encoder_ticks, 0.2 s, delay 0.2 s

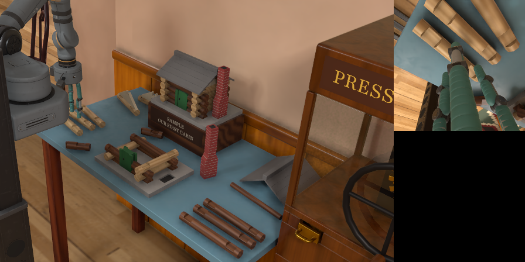R joints -86 67 53 120 -8 8 -58, 365 257 62, 0 -1 -100, 99 -15 0, 54. Torso joints 864. Base. Camera -585 -1221 997, 65 57 -50, 69 -73 7
1071,2805,2652,3418,1959,2137,1389,54,864,0,0,2048

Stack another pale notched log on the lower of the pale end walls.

1071,2793,2669,3409,2000,2123,1350,54,865,0,0,2048
